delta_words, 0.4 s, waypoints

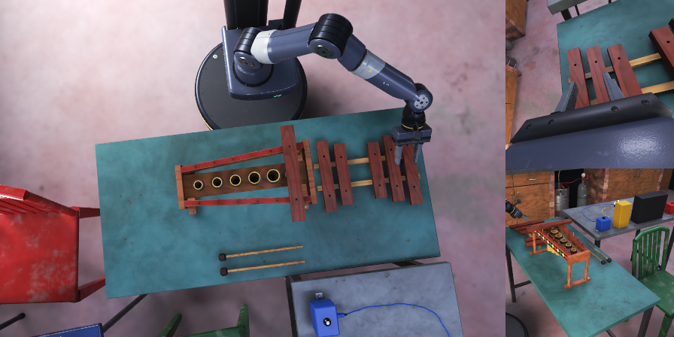R 520 1211 164, 9 65 -75, -99 0 -12, 49. Base. Camera 1306, 0 99 11, 100 0 0

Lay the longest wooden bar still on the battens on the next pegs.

R right 42 down 27 away 3 tipaway 0
